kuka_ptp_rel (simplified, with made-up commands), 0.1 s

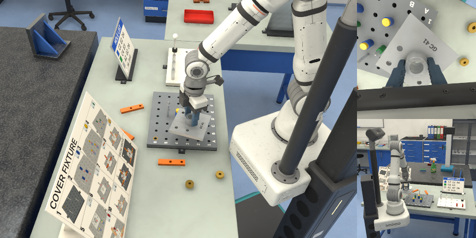R joints -64 12 132 1 36 -27, 224 334 996, -1 1 -100, -100 0 1, 40. Torso joints 543. Base. Camera -497 772 1816, 63 -34 -70, -44 -90 4

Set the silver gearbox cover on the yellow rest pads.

PTP_REL {A1 4.09, A2 0.46, A3 -0.86, A4 -0.02, A5 0.55, A6 -7.51}
GRIP(29.9)
